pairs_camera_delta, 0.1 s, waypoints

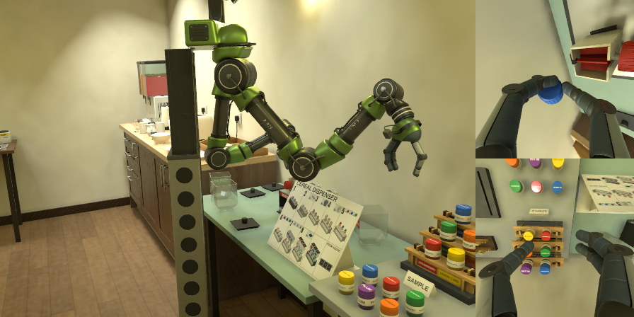R 501 30 1310, 3 97 23, -51 -18 84, 65, tips 0 -41 145, 12 40 146, -12 40 146. L 306 34 2143, 63 57 52, -76 60 25, 18, tips 0 18 143, 12 -3 140, -12 -30 147. Base. Camera 1494, -4 -98 -22

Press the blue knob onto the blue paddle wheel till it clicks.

R: position x=+0 y=-1 z=+1 rotation rx=+0.3 ry=-0.1 rz=+0.0 grip=+1 thumb thumb_x=+0 thumb_y=+0 thumb_z=+0 index index_x=+0 index_y=+0 index_z=+0 middle middle_x=+0 middle_y=+0 middle_z=+0 | L: position x=-9 y=+3 z=-27 rotation rx=+3.6 ry=+7.3 rz=+3.7 grip=-15 thumb thumb_x=+0 thumb_y=-21 thumb_z=-9 index index_x=+0 index_y=+1 index_z=+0 middle middle_x=+0 middle_y=+38 middle_z=-16 | base forward=+0 left=+0 turn_left=+0.0
